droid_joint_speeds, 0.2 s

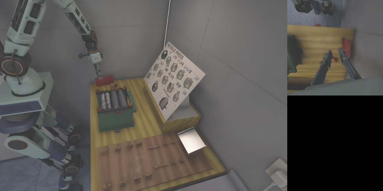R joints -3 29 36 124 -36 33 -133, 382 220 120, 9 0 -100, -31 95 -2, 27. Torso joints 388. Base. Camera 403 -780 700, 24 75 -62, 96 -28 4

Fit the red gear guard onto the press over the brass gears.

[0.13, 0.42, 0.23, -0.43, 0.47, 0.09, -0.03, 0.80, 0.000, 0.000, 0.000, 0.00]
